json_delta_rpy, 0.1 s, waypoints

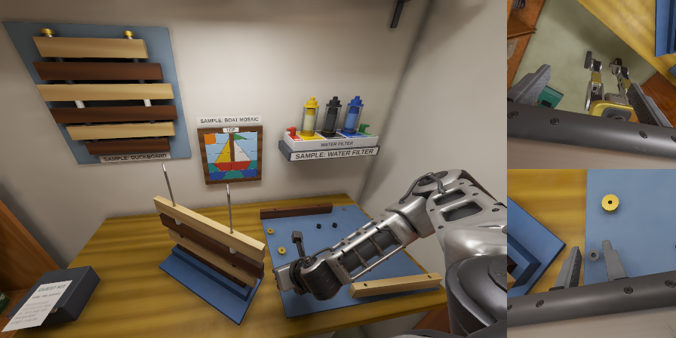R 344 -298 50, 59 -12 -80, -20 -98 0, 31. L 330 219 446, 0 0 -100, 0 -100 0, 110. Base. Head -32 29. Camera 117 -48 580, 74 -47 -48, -53 -85 0

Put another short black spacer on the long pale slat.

{"right": {"position": {"x": 0.0, "y": 0.0, "z": -24.0}, "rotation": {"roll": 0.0, "pitch": 0.1, "yaw": 0.0}}, "left": {"position": {"x": 0.0, "y": 1.0, "z": -0.1}}, "base": {"forward": 0.0, "left": -0.1, "turn_left": 0.0}, "head": {"pan": -0.3, "tilt": 0.5}}
